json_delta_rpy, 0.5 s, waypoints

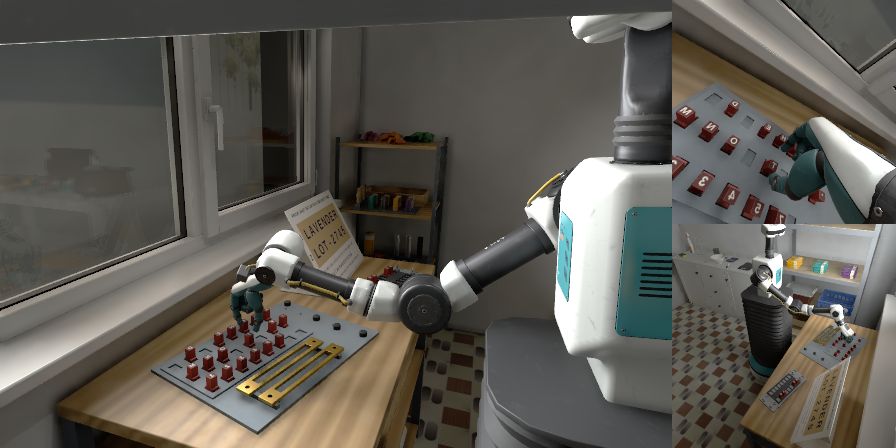R 692 -166 70, -1 0 -100, 96 -28 -1, 22, tips 15 21 124, 15 72 126, 7 44 74, -10 40 66, -21 39 60. Base. Camera 217 627 544, 30 -92 -25, -95 -32 2

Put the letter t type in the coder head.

{"arm": {"position": {"x": 0.3, "y": -0.8, "z": -8.7}, "rotation": {"roll": 0.1, "pitch": -0.1, "yaw": 0.0}, "thumb": {"thumb_x": 0.1, "thumb_y": 0.1, "thumb_z": 0.0}, "index": {"index_x": -0.1, "index_y": -0.3, "index_z": 0.0}, "middle": {"middle_x": 0.0, "middle_y": 0.1, "middle_z": 0.2}, "ring": {"ring_x": 0.0, "ring_y": -0.1, "ring_z": 0.0}, "little": {"little_x": 0.2, "little_y": 0.0, "little_z": 0.1}}}
